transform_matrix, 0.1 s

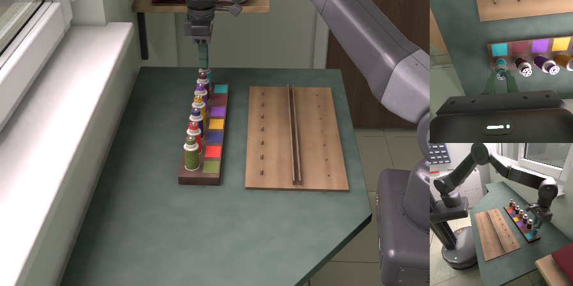R 607 -474 107, -1 0 -100, -11 99 0, 20. Camera 308 893 813, 16 -81 -57, -98 -18 -2
matrix: -0.994 -0.111 -0.006 0.607 -0.111 0.994 0.002 -0.474 0.006 0.002 -1.000 0.107; gripper: 0.020

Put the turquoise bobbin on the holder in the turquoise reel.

matrix: -0.994 -0.111 -0.005 0.607 -0.111 0.994 0.001 -0.474 0.005 0.002 -1.000 0.103; gripper: 0.017
